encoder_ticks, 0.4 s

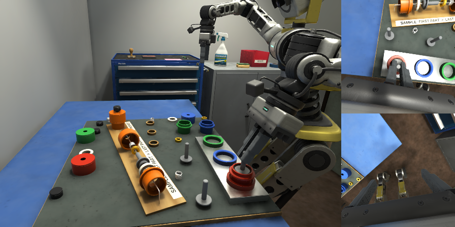R joints 137 37 -123 110 -56 79 -122, 391 -157 1045, 0 0 -100, 0 -100 0, 110. L joints 98 147 -96 139 77 -69 16, 182 495 922, 41 17 -90, 38 -92 0, 9. Torso joints 374. Base. Camera 218 941 1170, 28 -89 -35, -95 -30 3
3604,2475,649,3298,1407,2942,662,110,3167,3718,952,3628,2927,1265,2226,9,374,0,0,2048

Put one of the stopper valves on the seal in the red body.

3603,2469,650,3293,1409,2943,663,110,3158,3716,911,3621,2898,1300,2230,0,373,0,0,2048
